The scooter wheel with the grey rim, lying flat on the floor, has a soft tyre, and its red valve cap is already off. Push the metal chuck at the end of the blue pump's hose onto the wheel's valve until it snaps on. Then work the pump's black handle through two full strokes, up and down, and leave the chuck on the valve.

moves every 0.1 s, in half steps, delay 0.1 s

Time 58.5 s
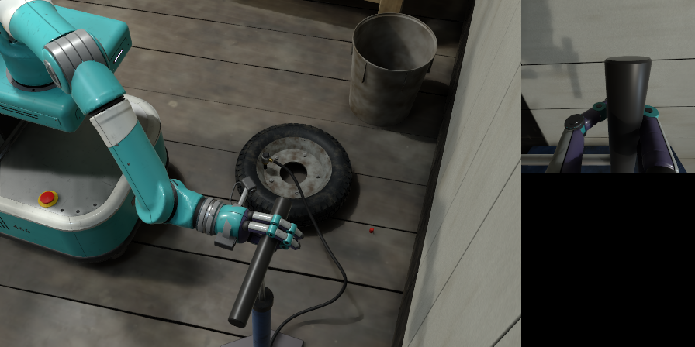C555 R512712367595502468502400500000t500504618i510510624m490509624e425674427

R502538499t500513491i500478490m500478490
R502538499t500505497i500485494m500484494
R503538501t500498501i500491498m500490498
R503538501t500493504i500496500m500495500
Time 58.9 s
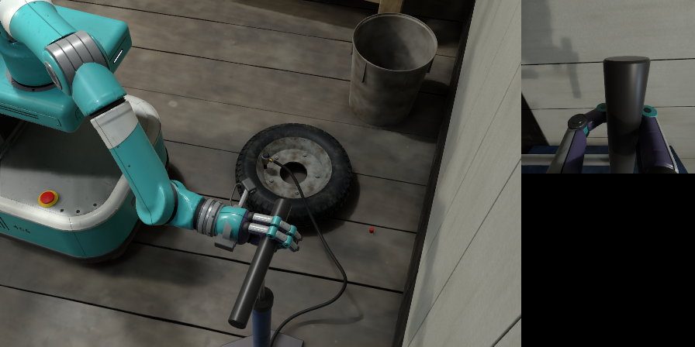C555 R512713367595502468502400500000t500507617i510507622m490507623e425675427

R502538499t500493503i500496500
R502538499
hold
R503536501t500507496i500485495m500484494
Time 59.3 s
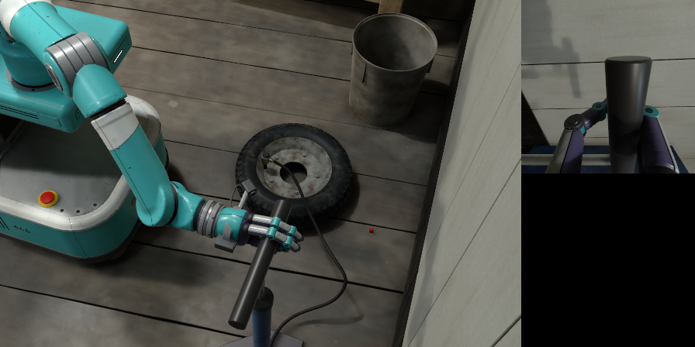C555 R512714367595502468502400500000t500500620i510511624m490511624e425676427

R503538501t500517490i500477490m500476489
Rt500519487i500474487m500473487
R502538499t500513491i500478490m500478490
R502538499t500505497i500485494m500484494
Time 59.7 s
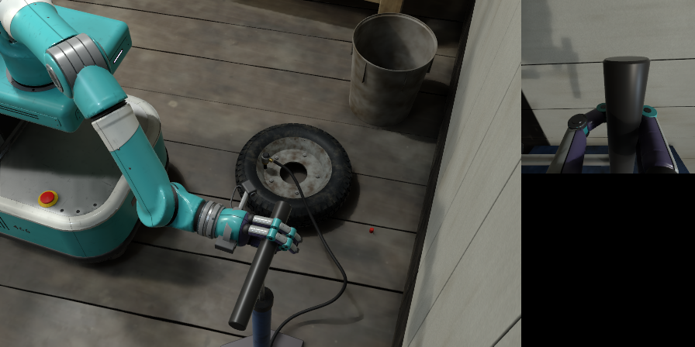C555 R512715367595502468502400500000t500508616i510506622m490506622e425677427

R502538499t500499500i500491497m500490497
Rt500493503i500496500m500495500
R502536499t500493503i500496500
R502536499
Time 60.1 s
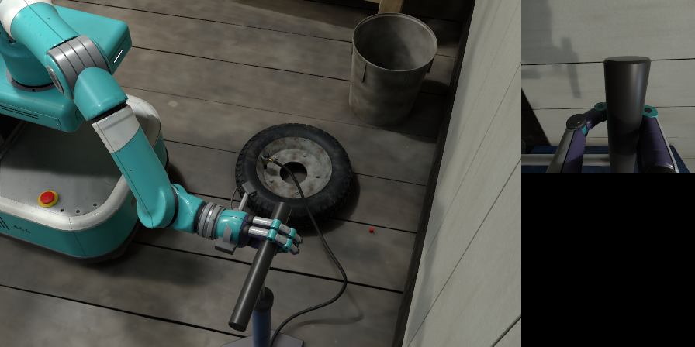C555 R512716367595502468502400501000t500504618i510509623m490509624e425677426

R503536501
R503536501t500507496i500485495m500484494
R502536499t500517490i500477490m500476489
R502536499t500520486i500474487m500473486
